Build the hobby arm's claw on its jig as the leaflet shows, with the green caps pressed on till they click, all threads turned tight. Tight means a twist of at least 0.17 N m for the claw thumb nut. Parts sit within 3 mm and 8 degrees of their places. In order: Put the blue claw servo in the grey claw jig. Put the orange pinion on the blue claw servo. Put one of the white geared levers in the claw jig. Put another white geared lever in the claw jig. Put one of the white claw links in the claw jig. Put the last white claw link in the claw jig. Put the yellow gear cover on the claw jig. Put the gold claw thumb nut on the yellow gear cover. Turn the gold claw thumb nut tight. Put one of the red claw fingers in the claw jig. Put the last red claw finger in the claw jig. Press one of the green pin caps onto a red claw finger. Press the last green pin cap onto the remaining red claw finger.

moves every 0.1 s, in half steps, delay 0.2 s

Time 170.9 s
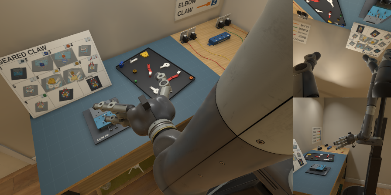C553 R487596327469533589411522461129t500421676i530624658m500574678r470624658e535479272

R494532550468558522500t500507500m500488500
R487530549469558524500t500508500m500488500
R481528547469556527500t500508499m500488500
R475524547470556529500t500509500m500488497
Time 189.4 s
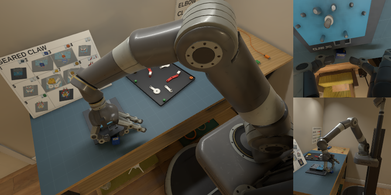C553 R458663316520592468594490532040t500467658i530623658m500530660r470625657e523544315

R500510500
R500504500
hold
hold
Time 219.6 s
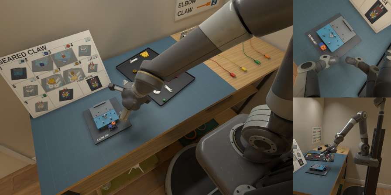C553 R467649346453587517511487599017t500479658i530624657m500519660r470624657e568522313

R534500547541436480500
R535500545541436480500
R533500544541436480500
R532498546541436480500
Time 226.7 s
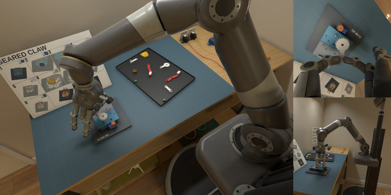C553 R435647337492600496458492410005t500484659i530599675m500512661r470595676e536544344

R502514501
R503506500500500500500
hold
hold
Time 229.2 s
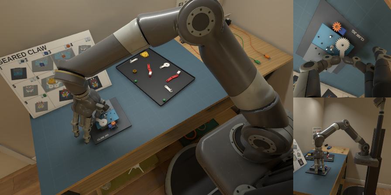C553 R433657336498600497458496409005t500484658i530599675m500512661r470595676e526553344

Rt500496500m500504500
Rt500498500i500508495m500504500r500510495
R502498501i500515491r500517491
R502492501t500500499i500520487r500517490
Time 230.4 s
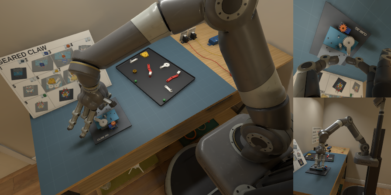C553 R439649343480598504444492417017t500479658i530620661m500519660r470624658e542539341

R579502586499556536500
R584500593495558530500r500504496
R584500595489558519500
R583500597484560513500
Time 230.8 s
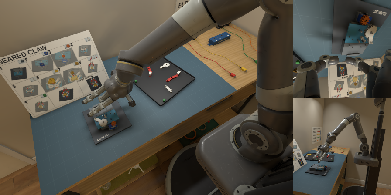C553 R454649360456588519421473444017t500479658i530625657m500519660r470622659e560527331

R582500599484560510500
R581500596484558510500
R581500596484558510500
R580498597484560507500
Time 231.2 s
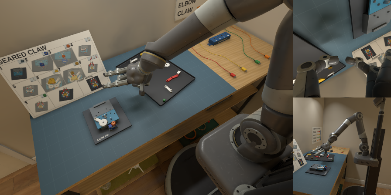C553 R473649382457585530410458488017t500479658i530625657m500519660r470622659e568524327

R580498597477560499500
R579498599470560492500
R577500600462560489500
R573504594459556483500
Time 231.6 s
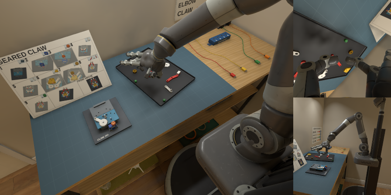C553 R491649404468588534418456536017t500479658i530625657m500519660r470622659e571525330

R562516582460550482500e480548591
R546530563467538483500e478552587
R526540538479522487500
R510540516491510492500
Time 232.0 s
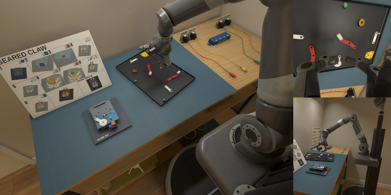C553 R507650424489598515440481578017t500479658i530625657m500519660r470622659e568532347

R503528503
R500512500
hold
hold
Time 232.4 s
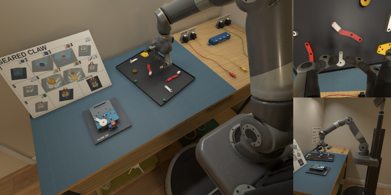C553 R511658429497600505448494585017t500479658i530625657m500519660r470622659e565539357

hold
R500500500
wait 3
R501508498
R501516498
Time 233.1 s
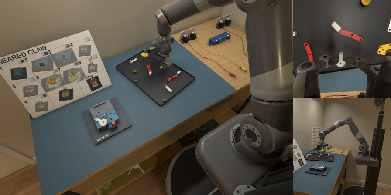C553 R511659429497600506448493585017t500479658i530625657m500519660r470622659e565539357

R500526500
R500534500t500504500m500496500r500503497
R501530498t500505500m500495500
R501518498m500495500
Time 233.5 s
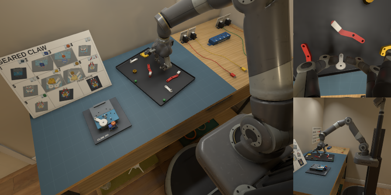C553 R511663429497600506448493585017t500479658i530625657m500519660r470622659e564540359

R500508500t500504500m500495500r500503497
Rt500503500m500495500
Rt500503500m500495500
Rt500501499i500498501m500497498r500503497
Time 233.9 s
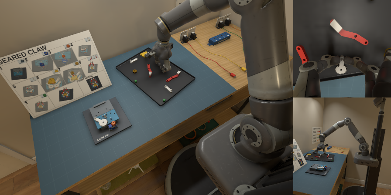C553 R511667429497600506448493585007t500483658i530625657m500514660r470621660e563542360

Rt500501498i500496504m500496497r500501499
Rt500503498i500493505m500494497r500499501
Rt500504498i500493506r500499501
Ri500493506m500494497r500498501
Rt500505498i500493505m500493497r500497502
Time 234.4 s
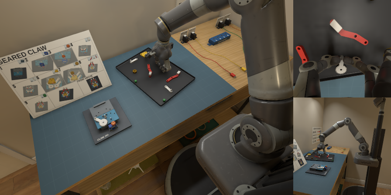C553 R511667429497600506448493585006t500483658i530621660m500513660r470619662e563542360

hold
Rt500506497i500497502m500491496r500493505
Ri500494504r500492505
R500500500i500492505m500490495r500492505
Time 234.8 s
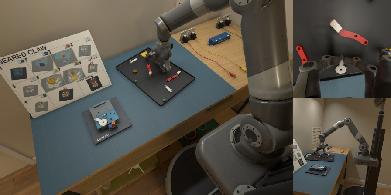C553 R511667429497600506448493585006t500484658i530612667m500513660r470616664e563542360

R500490500t500507496m500489494r500492505
R500478500i500494503m500488494r500492505
R497452495503502503500t500508496i500494503r500492505
R492432485508510506500i500494503r500493504
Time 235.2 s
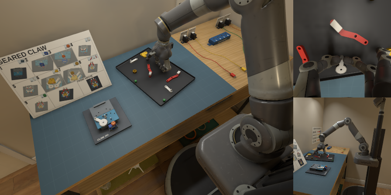C553 R511666429497600506448493585005t500484658i530605671m500512660r470607670e563541360

R477422462517526517500i500493503
R463426442523540528500
R458448432521546534500
R456474431516546537500i500498501m500488493r500498501
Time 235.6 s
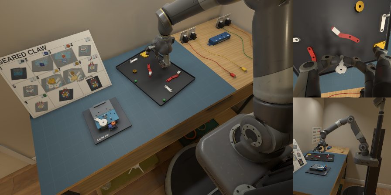C553 R509653425491599514457484589005t500484658i530598675m500512661r470599675e567533348

R455488433510546538500
R452492430502544538500
R452498430495542540500
R452502430487544539500
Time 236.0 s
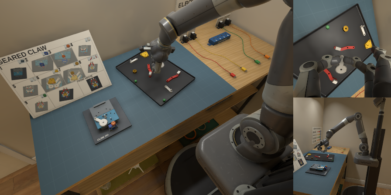C553 R499645410473591533498465594005t500484658i530595676m500512660r470597676e571524328

R444500421474550536500
R433500409464554535500
R430502403459556533500
R432500408457556526500
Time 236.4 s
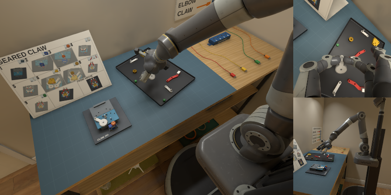C553 R487644394460584536540481589005t500484658i530594676m500512660r470597676e571522319

R438498418459552515500
R445498429461546503500
R447498433460544495500
R445500432460548482500
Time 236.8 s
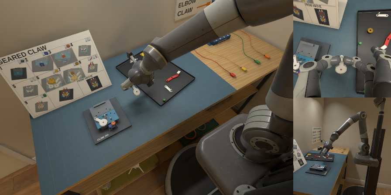C553 R472644373457586527575517564005t500484658i530594676m500512660r470597676e567522315

R443500431461550472500
R444506436466548466500
R449516443473546458500
R458526451478538461500
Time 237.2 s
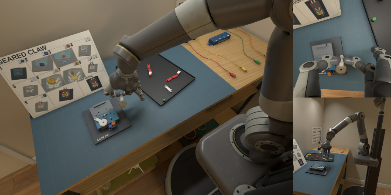C553 R461644357476596512595520526005t500484658i530594676m500512660r470597676e554526315

R472534468488522474500e426548516
R489534488496510486500
R498524499498504496500
R498512499
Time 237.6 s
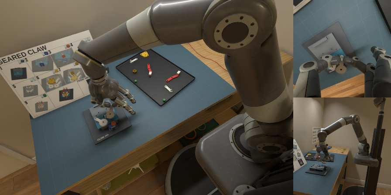C553 R452649346505600500600495496005t500484658i530594676m500512660r470597676e533537318

hold
R502500501
hold
hold
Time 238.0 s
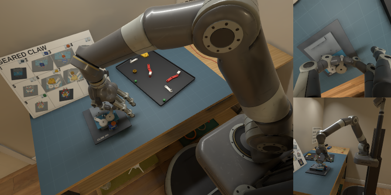C553 R452653346507600499600493495005t500484658i530594676m500512660r470597676e531539319

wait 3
R500500500
R500502500503502503500
R500506500503502505500
R502508501502500504500
R500508503
